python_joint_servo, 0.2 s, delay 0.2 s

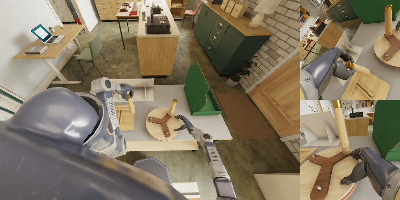R joints 34 18 -64 56 94 -36 -43, 479 32 80, -17 69 -70, 91 38 15, 89, tips 16 -5 125, 21 98 125, 4 99 125, -13 99 121, -28 99 105. L joints 56 9 -9 120 28 -100 -35, 381 377 290, 0 0 -100, -100 1 0, 18, tips 15 -30 124, 25 -63 125, 6 -65 125, -10 -43 56, -22 -42 51. Torso joints 776. Base. Head 32 54. Camera 117 40 828, 49 31 -82, 53 -85 -1
right.servo_j([0.586, 0.322, -1.116, 0.982, 1.639, -0.634, -0.744])
right.gripper.move(0.089)
right.move_thumb(0.016, -0.005, 0.125)
right.move_index(0.021, 0.098, 0.125)
right.move_middle(0.004, 0.099, 0.125)
right.move_ring(-0.013, 0.099, 0.121)
right.move_little(-0.028, 0.099, 0.105)
left.servo_j([0.972, 0.159, -0.159, 2.092, 0.494, -1.739, -0.606])
left.gripper.move(0.018)
left.move_thumb(0.015, -0.030, 0.124)
left.move_index(0.025, -0.063, 0.125)
left.move_middle(0.006, -0.065, 0.125)
left.move_ring(-0.010, -0.043, 0.056)
left.move_little(-0.022, -0.042, 0.051)
torso.move(0.776)
base.move(0.000, 0.000, 0.000)
head.move(0.557, 0.941)

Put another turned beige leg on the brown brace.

right.servo_j([0.579, 0.317, -1.107, 0.965, 1.656, -0.634, -0.781])
right.move_thumb(0.004, -0.006, 0.123)
right.move_middle(0.004, 0.098, 0.125)
right.move_ring(-0.015, 0.097, 0.122)
left.servo_j([0.781, 0.031, -0.296, 2.228, 0.372, -1.681, -0.463])
left.gripper.move(0.004)
left.move_thumb(0.017, -0.059, 0.112)
left.move_index(0.022, -0.048, 0.120)
left.move_middle(0.005, -0.049, 0.118)
left.move_little(-0.021, -0.041, 0.051)
base.move(0.000, 0.000, 0.001)
head.move(0.556, 0.941)
